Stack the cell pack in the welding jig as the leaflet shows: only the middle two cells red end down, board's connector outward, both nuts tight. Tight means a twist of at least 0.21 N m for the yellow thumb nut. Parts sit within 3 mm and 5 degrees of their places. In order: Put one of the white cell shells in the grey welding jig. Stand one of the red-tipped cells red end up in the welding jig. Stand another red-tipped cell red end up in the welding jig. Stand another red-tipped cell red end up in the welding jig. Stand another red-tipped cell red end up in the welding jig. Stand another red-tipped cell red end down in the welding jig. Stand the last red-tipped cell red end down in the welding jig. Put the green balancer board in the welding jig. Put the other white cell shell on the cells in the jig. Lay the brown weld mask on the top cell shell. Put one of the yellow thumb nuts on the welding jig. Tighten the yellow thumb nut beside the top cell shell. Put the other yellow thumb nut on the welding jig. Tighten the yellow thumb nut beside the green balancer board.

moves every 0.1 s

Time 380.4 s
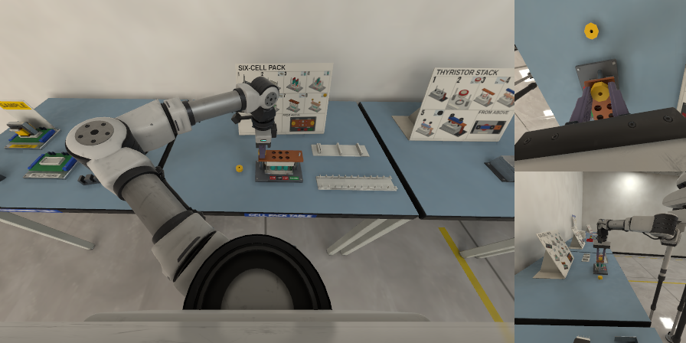C553 R501621358500600500497500600027e429558304 E500553

hold
hold
R500500500500503500500
R500500500500514500500
R500500500500528500500
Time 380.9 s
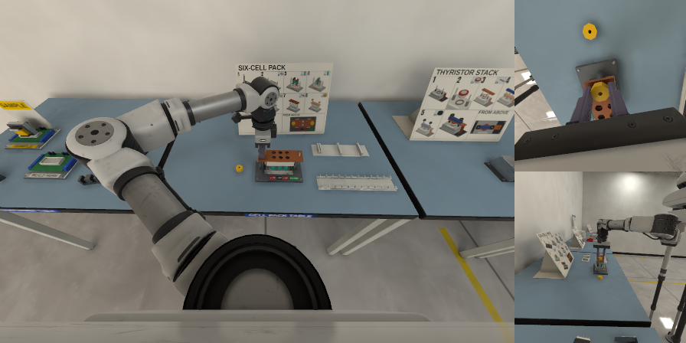C553 R501621358500600500505500600027e429558304 E500553

R500500500500542500500
R500500500500552500500e499510501
R500500500500556500500
R500500500500557500500
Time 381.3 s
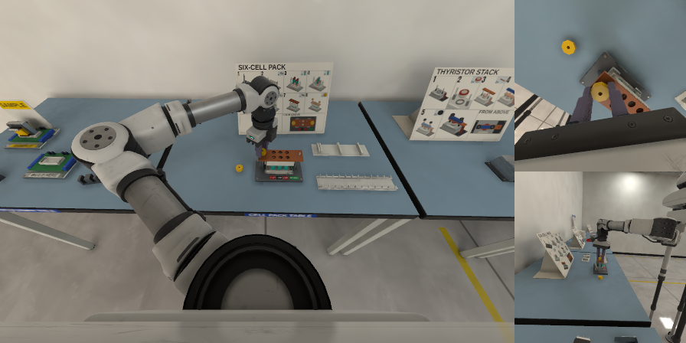C553 R501620358501600499568500573027e429561304 E500553

R500500500500557500500
R500500500500557500500e499509501
R500500500500557500500
R500500500501558500500
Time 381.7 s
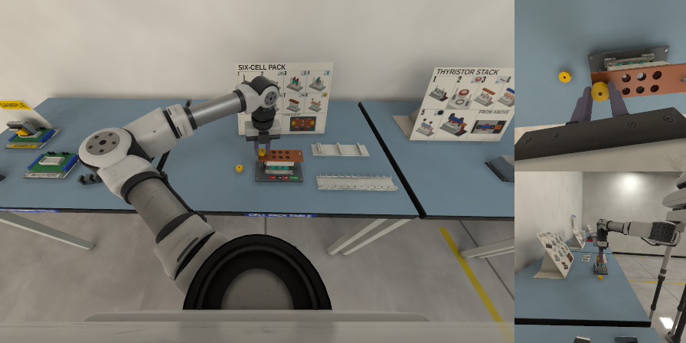C553 R501620358500600499600500500027e429565304 E500553

R500499500501558500500
R500499500501557500500e500508501
R500499500501557500500
R500499500501557500500
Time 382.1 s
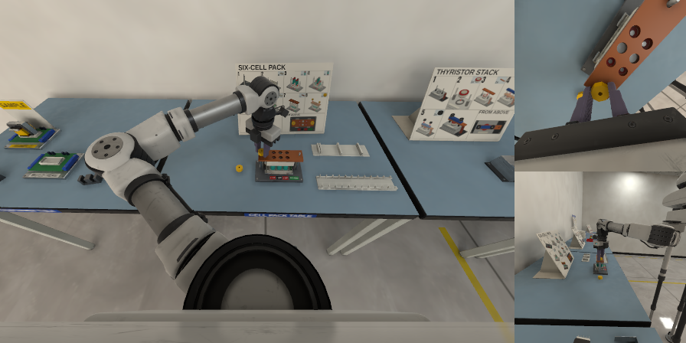C553 R501620358500600499574499433027e429568305 E500553

R500499500501557500500
R500499500501557500500e498508499
R500499500501558500500
R500499500501558499500
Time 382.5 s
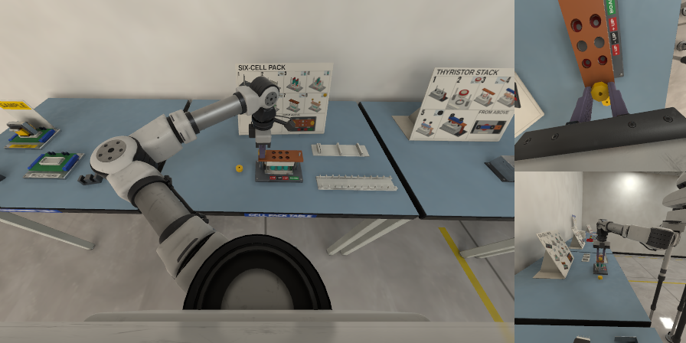C553 R501621358500600499490499400027e429571305 E500553

R500499500501557499500
R500499500501557499500
R500499500501557499500e500508500
R500499500501557499500
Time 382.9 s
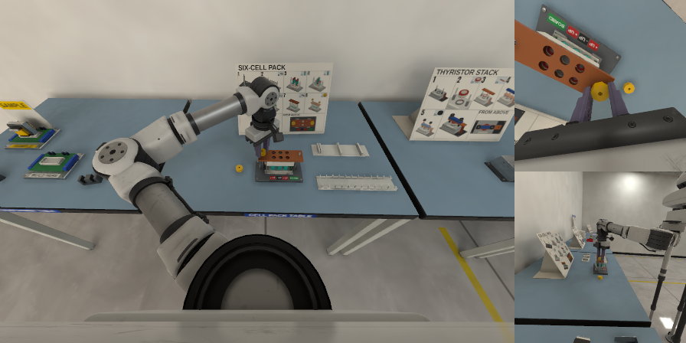C553 R501620358500600499420499440027e429572305 E500553

R500499500500557499500
R500499500500558499500
R500499500500558499500
R500499500500556499500
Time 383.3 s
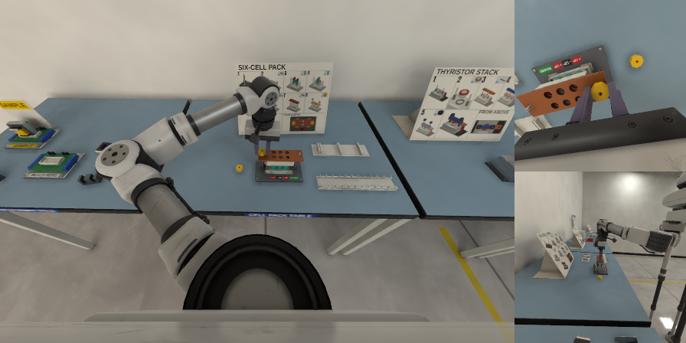C553 R501620358500600499402500519027e429573306 E500553

R500499500500548499500
R500499500500537499510
R500499500500522499500
R500499500500510499500
